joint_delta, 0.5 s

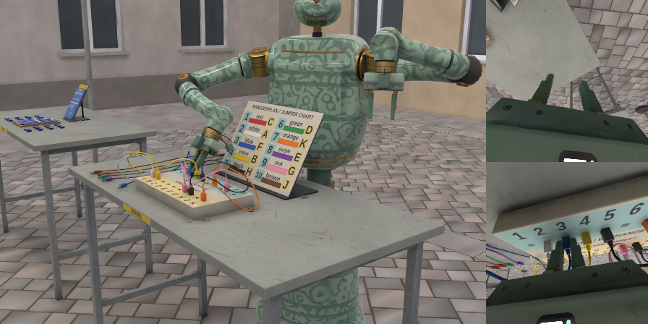R joints 73 50 -98 117 57 -93 128, 478 -248 916, 54 -19 -82, 34 94 0, 14. L joints 86 81 -62 126 137 -128 110, 370 379 1146, 16 5 -99, -35 94 -1, 50. Torso joints 383. Base. Camera 1866 925 1395, -80 -55 -24, -57 82 -1

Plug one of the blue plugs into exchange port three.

R503501503504516494498513 L502501501500503498501500 T499 B500500500
